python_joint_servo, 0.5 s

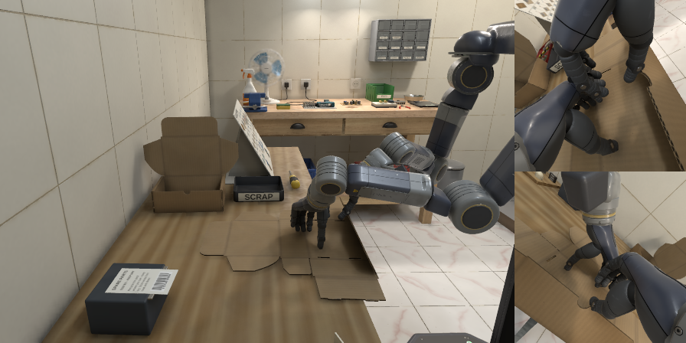R joints 18 15 -59 102 -18 -67 39, 492 -8 866, 27 4 -96, 95 13 27, 26, tips 14 28 124, 21 68 125, 4 69 125, -12 69 122, -28 71 109. L joints -15 39 11 60 28 -85 -70, 552 18 818, 1 -1 -100, -22 97 -1, 74, tips 16 -2 125, 21 -90 125, 4 -91 125, -12 -92 122, -27 -92 108. Torso joints 587. Base. Camera 699 874 1289, 0 -95 -32, -100 1 -1
right.servo_j([0.313, 0.263, -1.038, 1.786, -0.313, -1.164, 0.677])
right.gripper.move(0.026)
right.move_thumb(0.014, 0.028, 0.124)
right.move_index(0.021, 0.068, 0.125)
right.move_middle(0.004, 0.069, 0.125)
right.move_ring(-0.012, 0.069, 0.122)
right.move_little(-0.028, 0.071, 0.109)
left.servo_j([-0.265, 0.680, 0.185, 1.044, 0.495, -1.482, -1.227])
left.gripper.move(0.074)
left.move_thumb(0.016, -0.002, 0.125)
left.move_index(0.021, -0.090, 0.125)
left.move_middle(0.004, -0.091, 0.125)
left.move_ring(-0.012, -0.092, 0.122)
left.move_little(-0.027, -0.092, 0.108)
torso.move(0.587)
base.move(0.000, 0.000, 0.000)

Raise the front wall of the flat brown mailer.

right.servo_j([0.341, 0.218, -1.049, 1.765, -0.341, -1.114, 0.664])
right.gripper.move(0.053)
right.move_thumb(0.008, 0.001, 0.123)
right.move_index(0.021, 0.069, 0.125)
right.move_middle(0.004, 0.069, 0.126)
left.servo_j([-0.263, 0.674, 0.187, 1.016, 0.494, -1.466, -1.243])
left.gripper.move(0.073)
left.move_thumb(0.015, -0.003, 0.125)
left.move_index(0.021, -0.091, 0.126)
left.move_little(-0.027, -0.094, 0.108)
torso.move(0.585)
